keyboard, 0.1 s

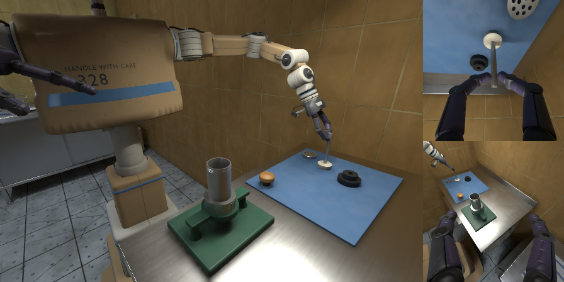R -231 44 309, 87 50 -2, -2 -1 -100, 126, tips 0 -74 146, 0 74 147. L 406 284 675, 38 85 -36, 68 0 73, 10, tips 0 15 144, 0 -12 144. Base. Camera 414, -2 38 92, 100 4 0

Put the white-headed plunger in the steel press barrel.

L> z7 thumb 0 9 3 index 0 -13 5
